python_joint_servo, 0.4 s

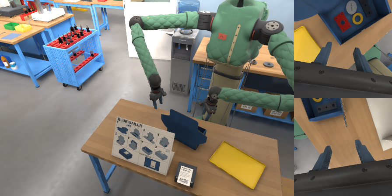R joints 97 46 -122 105 92 -55 -34, 745 -221 260, 1 15 -99, 100 0 1, 58. L joints 64 44 -87 120 61 -78 30, 629 98 234, 12 -11 -99, -73 -68 -1, 54. Torso joints 925. Base. Camera 1586 370 1212, -58 -48 -65, -61 79 -4
right.servo_j([1.690, 0.803, -2.127, 1.835, 1.608, -0.958, -0.596])
right.gripper.move(0.058)
left.servo_j([1.119, 0.776, -1.526, 2.098, 1.057, -1.364, 0.523])
left.gripper.move(0.054)
torso.move(0.925)
base.move(0.000, 0.000, 0.000)

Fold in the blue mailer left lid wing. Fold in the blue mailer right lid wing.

right.servo_j([1.673, 0.709, -2.102, 1.799, 1.608, -0.951, -0.532])
left.servo_j([1.222, 0.829, -1.531, 1.932, 1.287, -1.289, -0.272])
left.gripper.move(0.057)
torso.move(0.923)
base.move(0.000, 0.000, -0.001)
